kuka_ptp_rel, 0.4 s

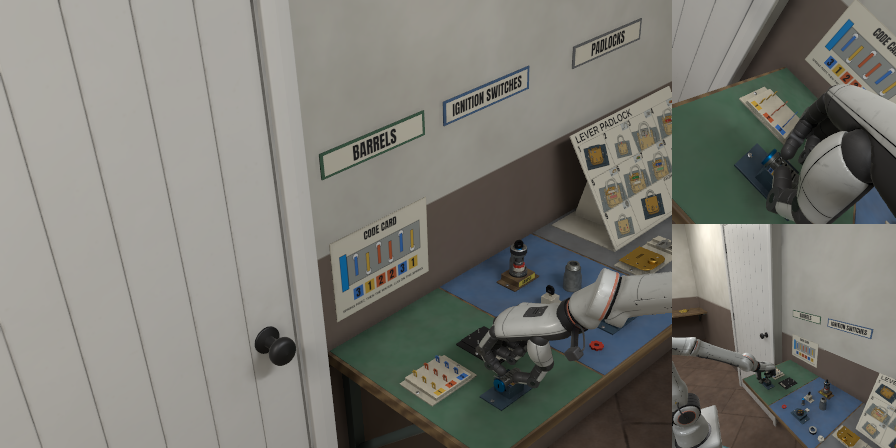R joints -5 -14 137 48 26 -77, 520 132 40, 16 8 -98, 85 49 18, 2, tips 24 49 154, 26 83 156, 9 62 105, -14 57 94, -30 56 84. Torso joints 338. Base. Camera -526 939 1144, 79 -36 -49, -45 -89 -8

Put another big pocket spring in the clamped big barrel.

PTP_REL {A1 2.35, A2 2.72, A3 -4.42, A4 -2.43, A5 3.06, A6 -0.35}
GRIP(1.8)
